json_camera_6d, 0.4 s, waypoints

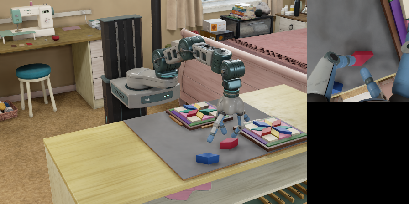R 300 120 1643, 2 92 39, 70 26 -66, 22, tips 0 -21 158, 124 0 138, 0 20 158, -124 0 138. Base. Camera 825, -3 -92 -38
{"arm": {"position": [0.300, 0.120, 1.643], "rotation": [0.710, -0.290, 0.642, 0.704, 0.262, -0.660], "gripper": 0.022, "thumb": [0.000, -0.021, 0.158], "index": [0.124, 0.000, 0.138], "middle": [0.000, 0.020, 0.158], "ring": [-0.124, 0.000, 0.138]}, "base": [0.000, 0.000, 0.000]}

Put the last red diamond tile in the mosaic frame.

{"arm": {"position": [0.301, 0.140, 1.649], "rotation": [0.709, -0.291, 0.643, 0.705, 0.257, -0.661], "gripper": 0.022, "thumb": [0.000, -0.021, 0.158], "index": [0.124, 0.000, 0.138], "middle": [0.000, 0.020, 0.158], "ring": [-0.124, 0.000, 0.138]}, "base": [0.000, 0.000, 0.000]}
